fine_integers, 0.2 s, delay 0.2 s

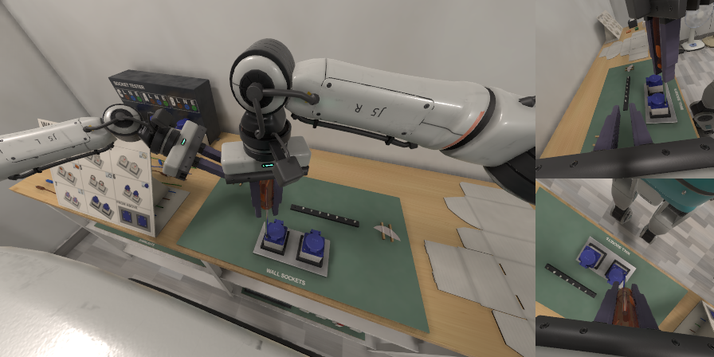R 345 92 219, 0 0 -100, -45 90 0, 25. L 430 187 215, 26 -79 -55, -96 -18 -19, 20. Base. Camera 145 24 546, 64 21 -74, 31 -95 0
34503,9225,21911,-7189,30576,-47,2476,43033,18719,21540,17848,-16331,11343,1987,0,0,0

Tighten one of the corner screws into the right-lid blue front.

34409,9257,21212,8107,30208,-150,0,43083,18740,21528,17846,-16323,11336,1987,0,2,-4
